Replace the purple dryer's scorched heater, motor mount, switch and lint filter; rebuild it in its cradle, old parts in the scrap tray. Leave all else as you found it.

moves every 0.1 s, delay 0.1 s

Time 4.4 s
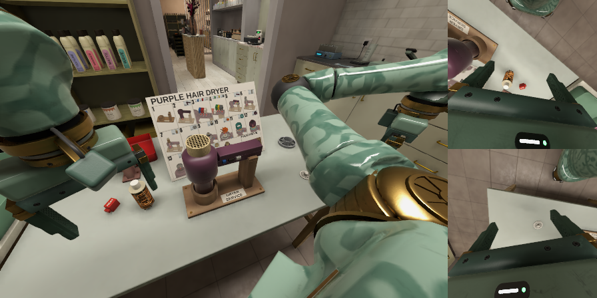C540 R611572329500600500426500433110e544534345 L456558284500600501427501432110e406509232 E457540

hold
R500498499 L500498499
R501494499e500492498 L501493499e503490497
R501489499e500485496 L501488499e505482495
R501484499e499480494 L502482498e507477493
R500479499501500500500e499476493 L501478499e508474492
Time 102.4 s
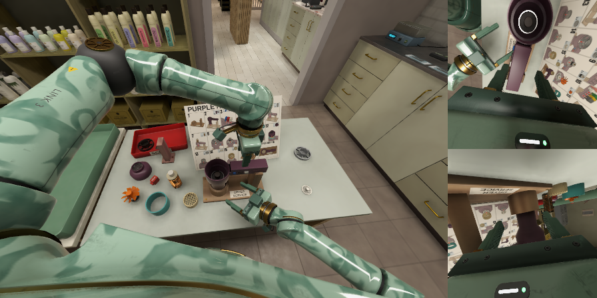C552 R510638308429534561435500424082e601603225 L519604324499600501488499599056e448531323 E512552

L511511500
L503514500
L499510500
hold
hold
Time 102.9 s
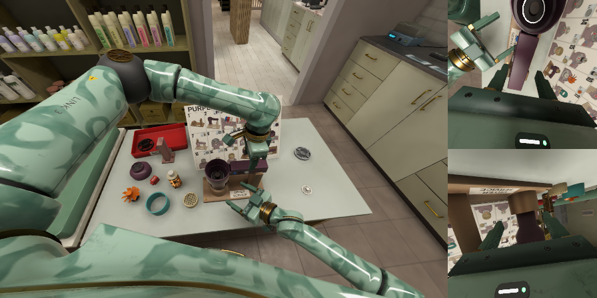C552 R510638308429534561435500424082e601603225 L524609324500600501488499599056e454535322 E512552

hold
hold
R492500505 L500505498500502499500
R483500511 L500511497500503499500
R478499515 L500515497
R478499516 L500514498500501500500
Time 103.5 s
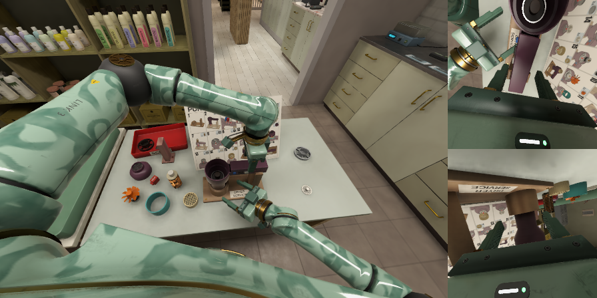C552 R504638312429534561435500424082e596605229 L524613323501600501490499600056e454538322 E512552

R479500516 L500508499
R479500517 L500503500500500500460
R479499517 L500500500500500500460
R482500515 L500500500500500500460
R489500509 L499500500500500500490
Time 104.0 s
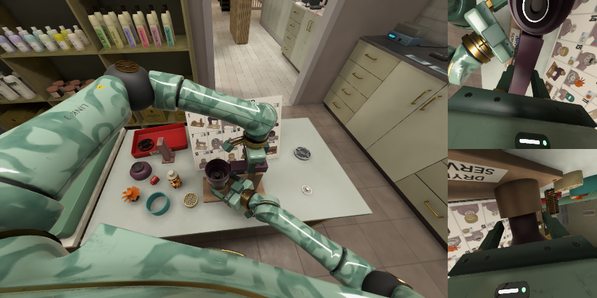C552 R494638320429534561435500424082e587608236 L524615323500600501491500600037e454540322 E512552

L499500500500500500490
R500499500 L499500500500500500490
hold
hold
R500500500500500500460
R500500500500500500460
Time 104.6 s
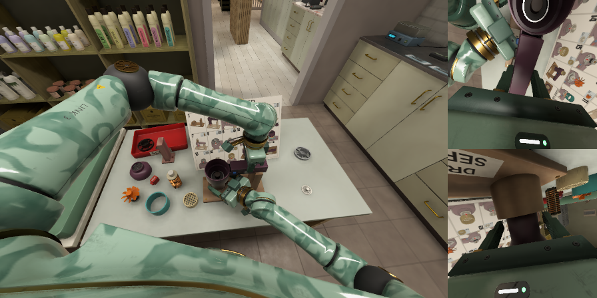C552 R493638322429534561435500424064e584608238 L524615323501600501491500600037e454540322 E512552

R500500500500500500460
R500500500500501500490 L499500500
R500500500500501500490
R500500500500500500490
hold
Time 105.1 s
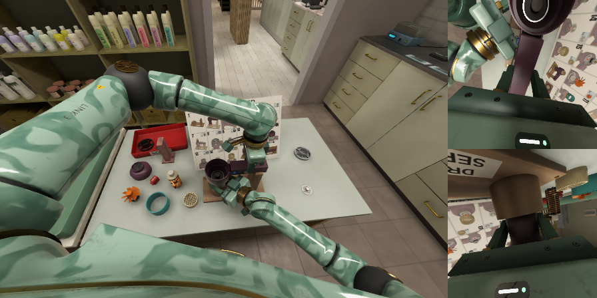C552 R492638322428534561435499424058e584608238 L524615323501600500491500600037e454540322 E512552

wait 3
L499493500
L499487500
L499483500
L500484500
L499485500
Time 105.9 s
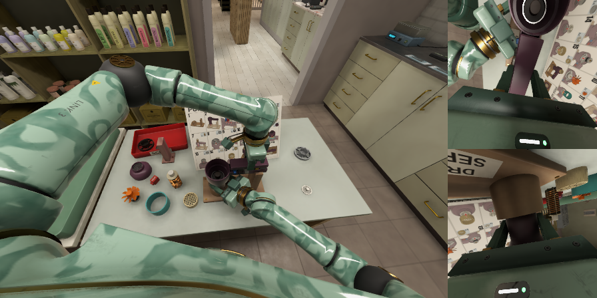C552 R493638322429534561435499424058e584608238 L523611323501600501491499600037e454537323 E512552

L494487499
L483490499
L471492498
L460495496
L452497494
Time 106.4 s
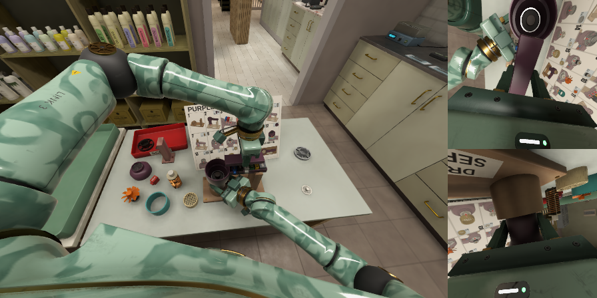C552 R493638322429534561435499424058e584608238 L517605323501600501491499600037e446532323 E512552

L447500492
L446503491
L447505489
L447506488
L448508488
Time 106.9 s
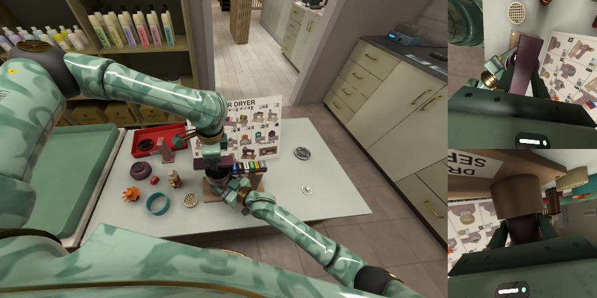C552 R493638321429534561435499424058e584608238 L490605319501600501491499600037e420531320 E512552

L448510487499499500500
L449512486
L449513485
L450514484
L451515483
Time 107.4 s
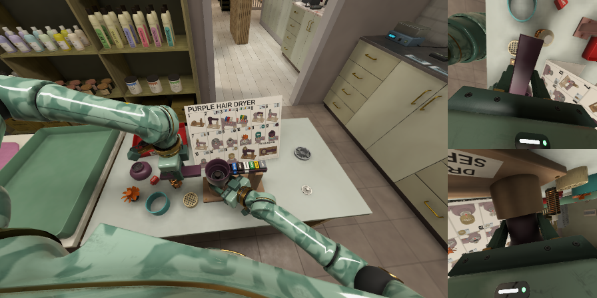C552 R493638321429534561435499424058e584608238 L460612311502600500490500599037e388537302 E512552

L452516483500499501500
L452517483
L453519483
L454520483
L456522483500499500500
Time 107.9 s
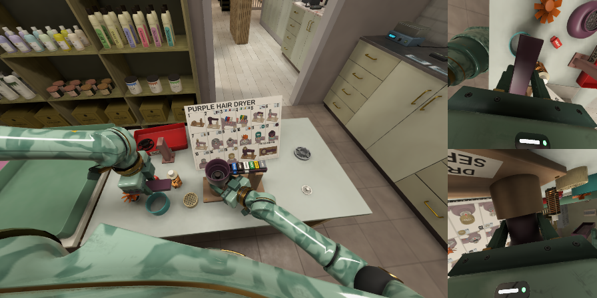C552 R493638322429534561435499424058e584608238 L437620304501600500489500599037e372540281 E512552

L456523482
L457525482
L459527481
L461530482
L463532483501499500500
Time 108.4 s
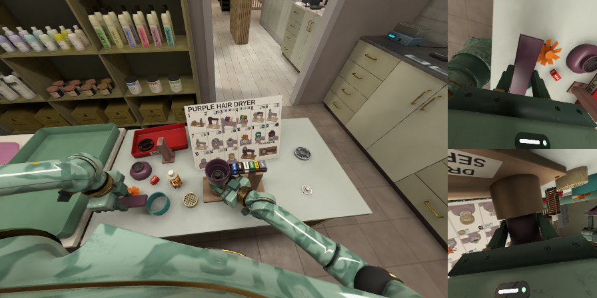C552 R493638322429534561435499424058e584608238 L413633294501600500489500599037e365539257 E512552

L469535485e499496500
L476535487e501500513
L485531492e502505519
L493525496e502508519
L498520499
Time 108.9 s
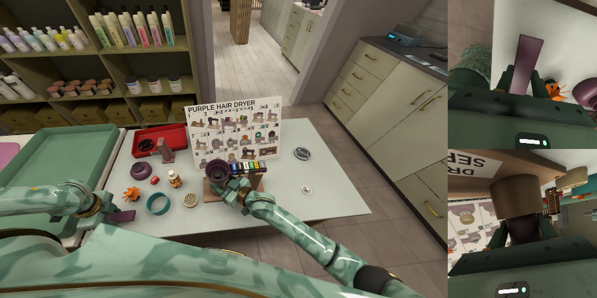C552 R493639322429534561435499424058e584608238 L398653287501600501488499599037e365540260 E512552

L500517500
L501509500
L501503500500500500517
hold
hold
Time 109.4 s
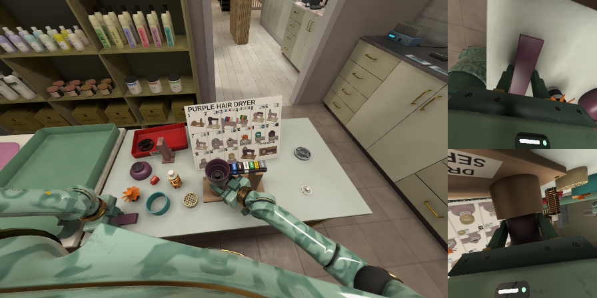C552 R493638322429534561435499424058e584608238 L398658287501600501488499599049e366542264 E512552

L500499499
hold
hold
hold
L500488500
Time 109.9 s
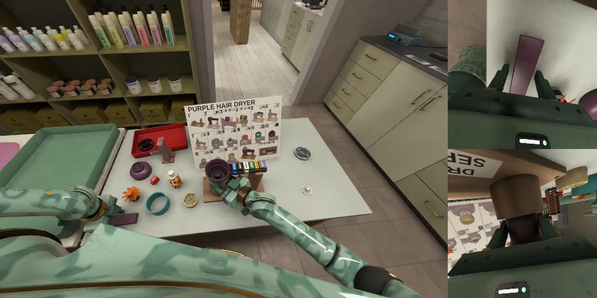C552 R493638322429534561435499424058e584608238 L398659286501600501488499599054e366542264 E512552

L501476501
L504465503
L509459505
L517457509
L524458513
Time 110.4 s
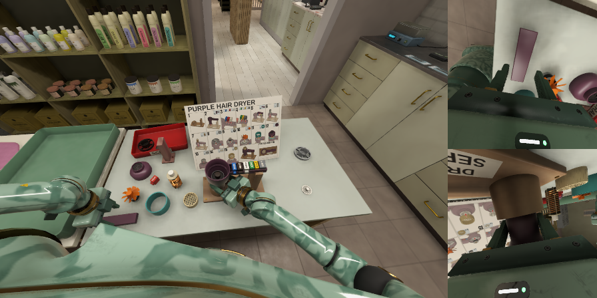C552 R493638322429534561435499424058e584608238 L402641289501600501488499599054e364535253 E512552

L532462517
L538466519500500500493
L543470521
L545474521
L547477521
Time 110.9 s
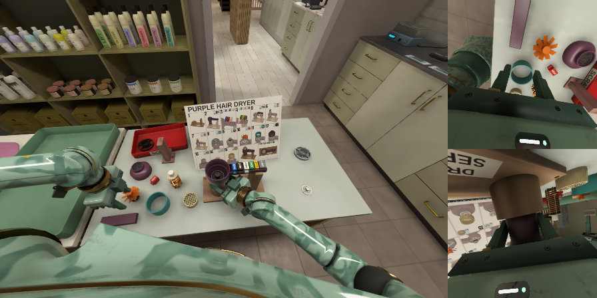C552 R493638322429534561435499424058e584608238 L419624297501600501488499599047e365536259 E512552

L548480521500501500500
L549482519e523514554
L549484519
L549486519500500501500
L550487517
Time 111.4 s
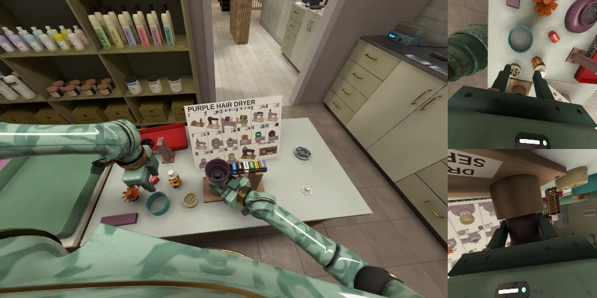C552 R493638321429534561435499424058e584608238 L445614308501600501488499599047e375544285 E512552

L552488516
L552489516
L552490515
L552491514
L553492513
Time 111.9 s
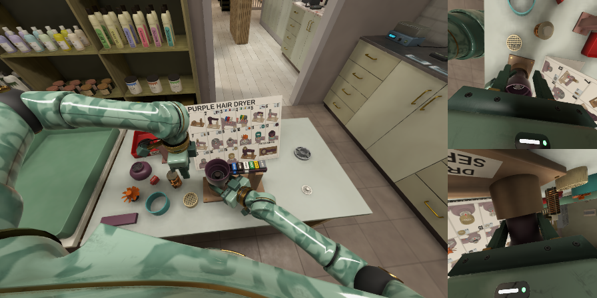C552 R493638321429534561435499424058e584608238 L473609316500600501488499599047e399545310 E512552

L553493512
L553494511
L554495509
L551497507
L547499506
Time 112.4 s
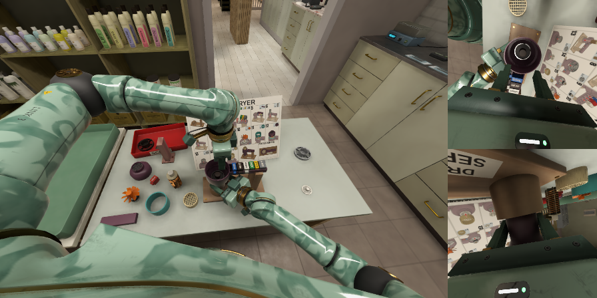C552 R492638321429534561435499424058e584608238 L504605322500600500488500599047e432543323 E512552

L536502504
L524505502
L511511501
L503515500
L500511500
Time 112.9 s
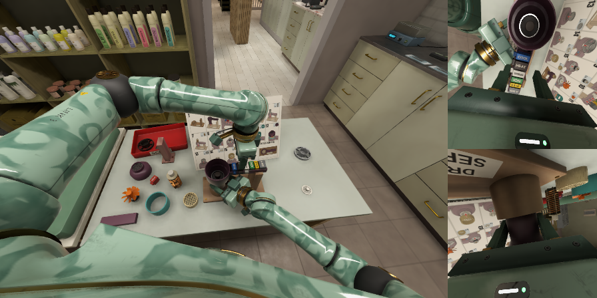C552 R493638321429534561435499424058e584608238 L516608323500600500488500599047e444544323 E512552

hold
hold
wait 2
L500505499500501500500
L500510498500503500500
L500513498
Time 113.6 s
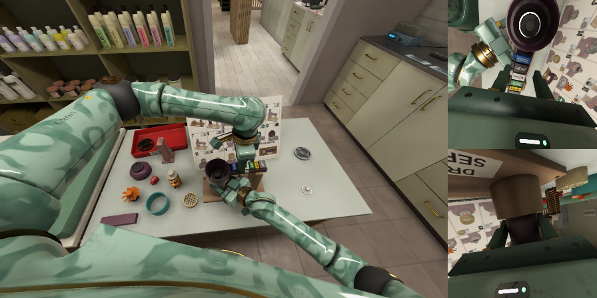C552 R493638321429534561435499424058e584608238 L516612323500600501489499599047e444547323 E512552

L500512499
L500507500500501500500
hold
hold
L500499500500500499460
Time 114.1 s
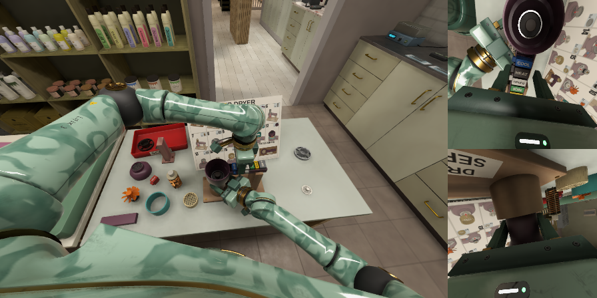C552 R493638321429534561435499424058e584608238 L516616323500600500492500600047e444550322 E512552

L500499500500500499460
L500500500500500500465
hold
hold
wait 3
L500492501
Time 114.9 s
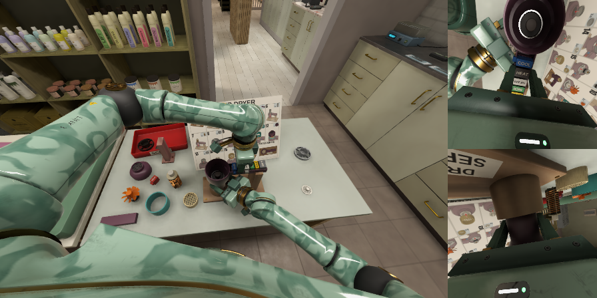C552 R493638322429534561435499424058e584608238 L516616323501600500492500600029e444550322 E512552

L500485501
L500480501
R500500500 L500480501
L499481501
L497484500
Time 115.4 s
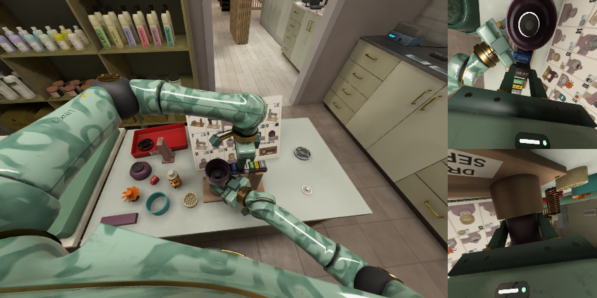C552 R493638321429534561435499424058e584608238 L516608323501600501492500600029e444546323 E512552

L489485501
L479484504501499501500
L467483509
R500500500500500499526 L458483513501500501500
L454486518501500501500e456494493
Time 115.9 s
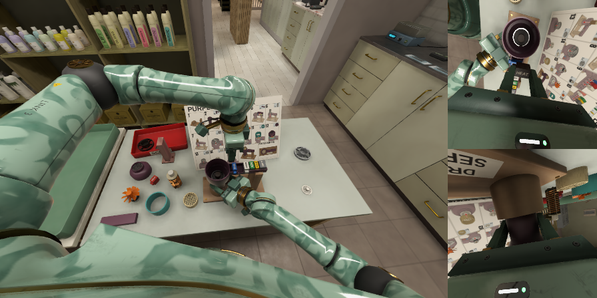C552 R493638322429534561435500424058e584608238 L505600326500600502491498600029e435539323 E512552

R501499499 L453488521502500501500e457497490
R508499492 L452492524502500502500
R517499484 L453494526502500502500
R525500478 L454497528502499502500
R528499476 L456500530503499502500
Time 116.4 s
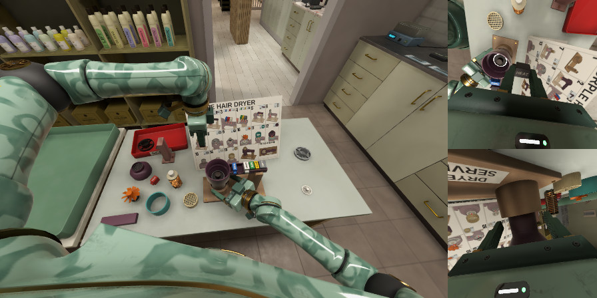C552 R499638316429535561435500424084e591607233 L478595340498600505491495599029e409537316 E512552

R524499479 L457503532503499502500
R516496483 L458505533503499501500
R510489483500499500500 L459508535503500501500
R508480480499497499500 L459511536503500502500
R508467479498495497500 L462513536504499502500
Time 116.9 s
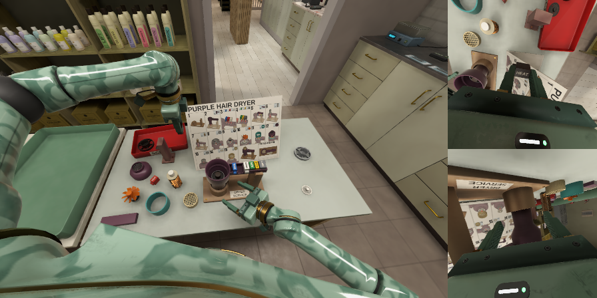C552 R508635306429535560435500424084e599604225 L457598356496599509490490599029e400540311 E512552

R508457479497494496500 L465516536504499501500
R508451484497493496500 L466520537504499501500
R509448491497492496496 L468523537503500502500
R510447499497491495500 L471527536503500502500
R511447506497491495500 L474531535504499501500
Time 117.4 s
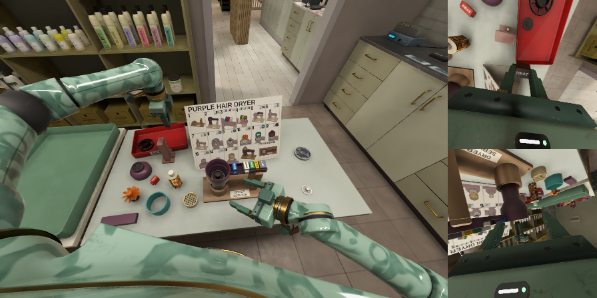C552 R512612298425544549445501416080e612594227 L438608375493599514489486598029e399546310 E512552

R511447513497491496500 L478536532504499501500
R510450518498491497500 L482540528503500501500
R509456523498493498500e509468535 L487543522503500501500
R506465525498495499500 L492543515
R502477520499496500500 L497537508
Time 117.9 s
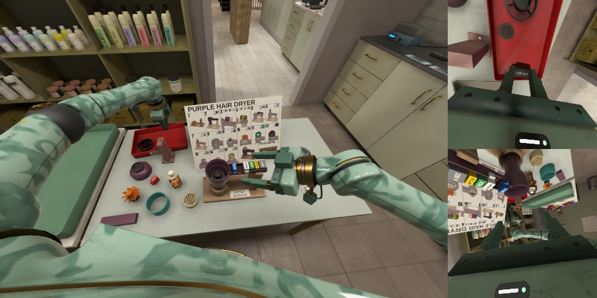C552 R518586307422551535459500409080e621573250 L427631390491598517489482598029e411558314 E512552

R499488514 L500529503502500500500
R498496507 L502515501
R499498502 L502504500
R500499500500500500500 L501500499
hold
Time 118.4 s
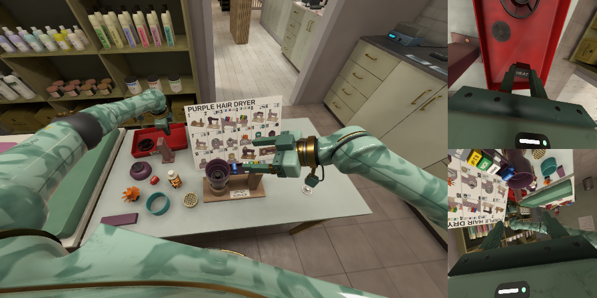C552 R518582311421551533461500408080e620571254 L427639391491598519489480597029e415562314 E512552

hold
R500500499
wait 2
L503508499
L504517499
L504523499
L502524500
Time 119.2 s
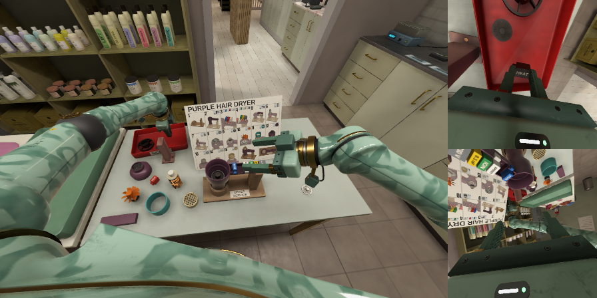C552 R518582311421551533461500408080e621571254 L428644391491598519489480597029e419565314 E512552

L500522500
L500516500
L500508499
L500502500500500500516
hold
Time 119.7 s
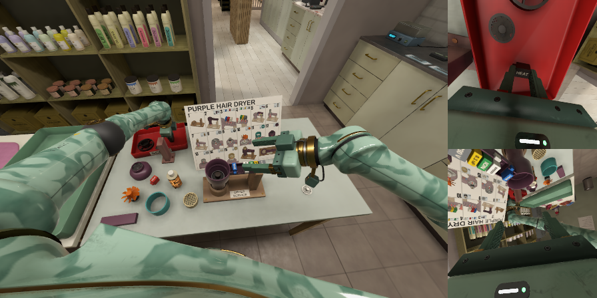C552 R518582311421551533461500408080e620571254 L428652391491598519489480597029e426569314 E512552

hold
hold
hold
hold
L500488500
L501476499
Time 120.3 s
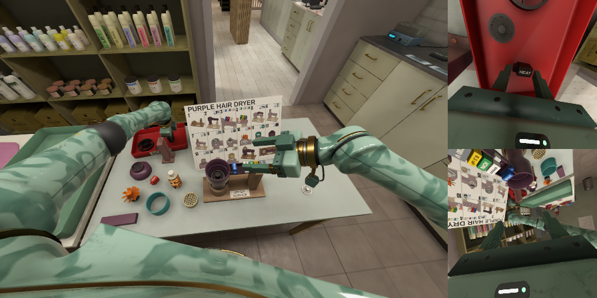C552 R518582311421551533461500408080e621571254 L428652391491598519489481597045e425568314 E512552

L502463494e464479499
L504456488498500499500
L508453480
L513454474497500499500
L516458468497500499500
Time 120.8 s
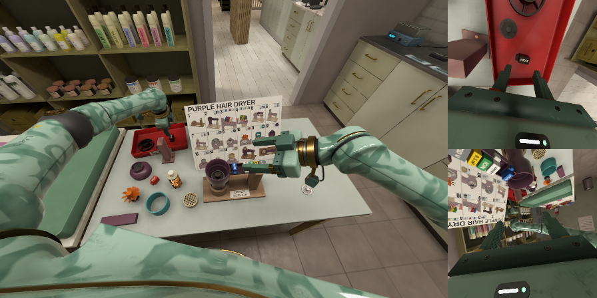C552 R518583311421551533461500408080e621571254 L431631385492598518489481598045e405557311 E512552

L519461464497500499489
L522466461496500498500
L525471459496500498500
L528475458496500498500
L531477458496500498500
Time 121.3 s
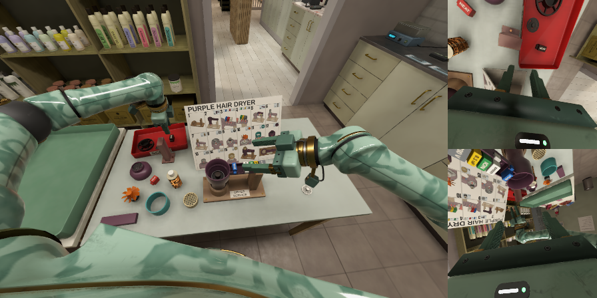C552 R518583311421551533461500408080e621571254 L442613366494599513488486598034e395548307 E512552

L532481458495500499500
L534485457495500499500
L536489458496500498500
L539492459496500498500
L541495461
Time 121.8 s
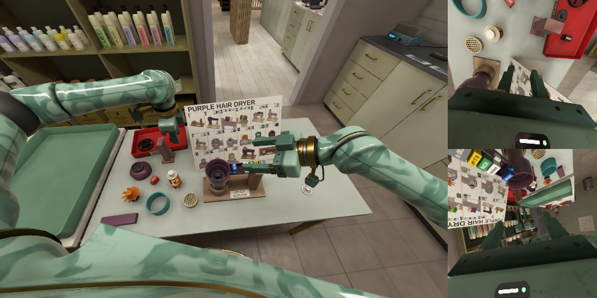C552 R518583311421551533461500408080e620571254 L458605346497600508488492599034e396545308 E512552

L542499463496501499500
L545503465496501498500
L545507469497500498500
L544511473498500499500
L541514479498500499500
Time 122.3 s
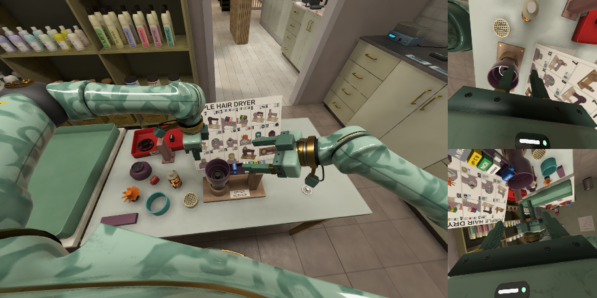C552 R518582311421551533461500408080e621571254 L483606326499600503488497599034e414546318 E512552

L531516486
L521515492499500499500
L510516497
L503516499
L500511499
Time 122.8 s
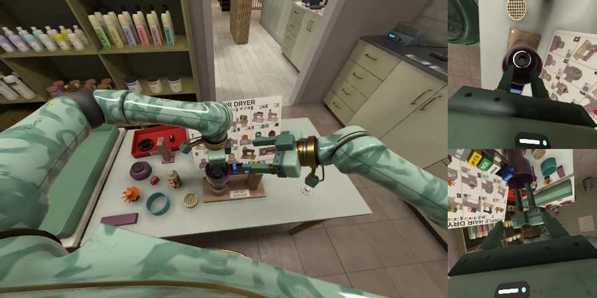C552 R518582311421551533461500408080e620571254 L495614321500600501488499599034e424551320 E512552

L500504500
hold
hold
hold
L500507500
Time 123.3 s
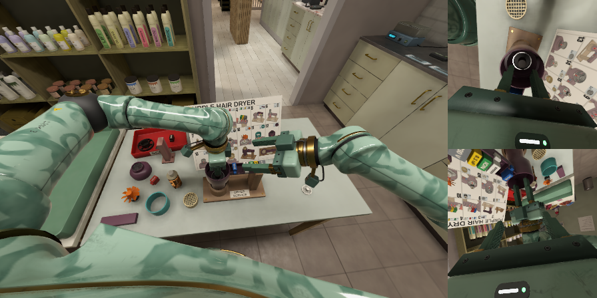C552 R518582311421551533461500408080e621571254 L495617321500600501488499599034e424553320 E512552

L500516501
L501521500500500499500
L501521500
L500520500
L500519500
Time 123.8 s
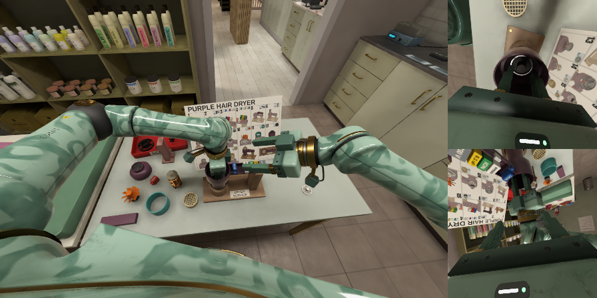C552 R518582311421551533461500408080e621571254 L496627321501600501488499599034e424559318 E512552

L500512500
hold
hold
L499499499500500500466
hold
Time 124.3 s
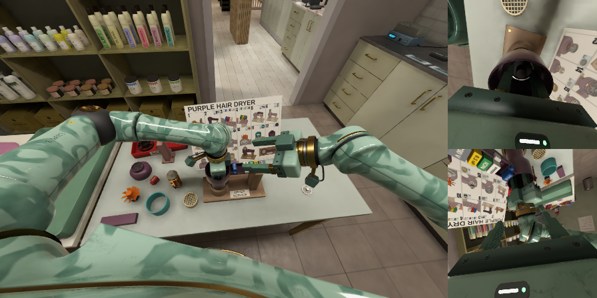C552 R518582311421551533461500408080e621571254 L496630321501600501488499599029e424561317 E512552

hold
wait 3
L500489500
L500476500
L500463500
R498501500 L500455500
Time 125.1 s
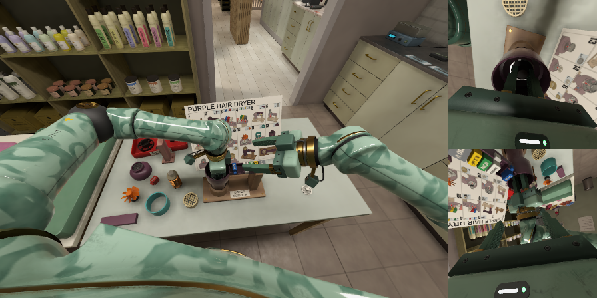C552 R518582311421551533461500408080e621571254 L495625321501600501488499599020e424558318 E512552

R489506503 L500451500
R479512507 L500450500
R471517510 L499451500
R468519511 L499453500
R467520511 L500460499
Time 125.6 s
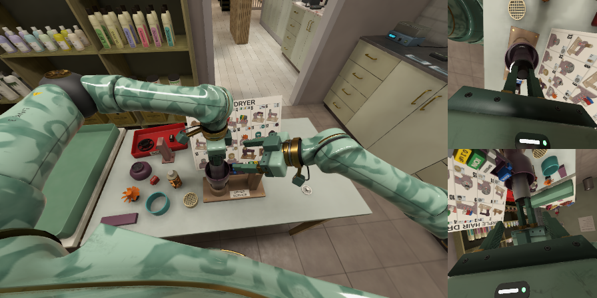C552 R510587314421551533461499408080e614576259 L495600321501600501488499599020e423541321 E512552

R469520512 L500470499
R470520511500500499500 L500483500
R474517510 L500494500
R484510506
hold
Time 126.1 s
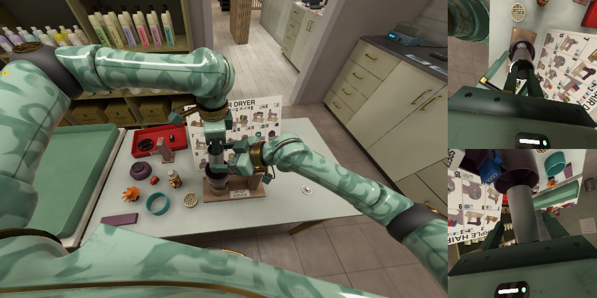C552 R493598320421552533461499408080e598585267 L495587321501600501488500599020e423532321 E512552

hold
hold
R500500500500500500462
hold
hold
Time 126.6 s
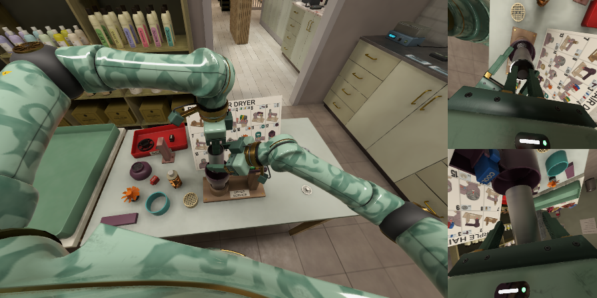C552 R493598321421552533461500408063e598585267 L495588321501600501488500599020e423532321 E512552

hold
hold
hold
R500499501501500500490 L500489499
L500478499
L500470499
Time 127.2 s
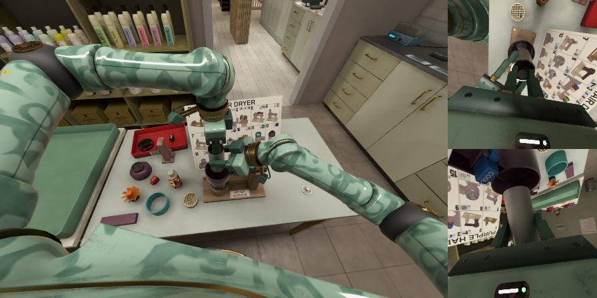C552 R492597321421551533461500408049e598585267 L495586321501600501488499599020e423531321 E512552

L500467499
R501505500 L500466499
L500466499
L501466499
L500466499e502479495
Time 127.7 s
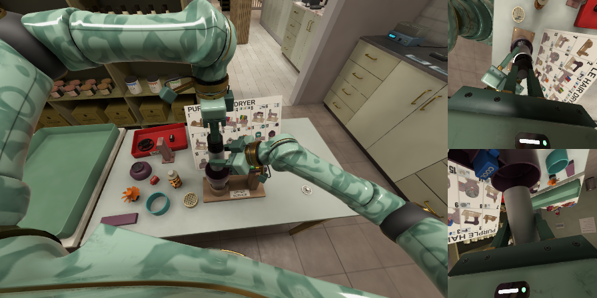C552 R492597321420550534461500408049e598585267 L495572321501600501488500599020e423520319 E512552

L500468500e502481495
L499472501e501483495
R500504499499500499500 L495482504e497490496
R499501499 L489495509e492501498
L480507516500500501500
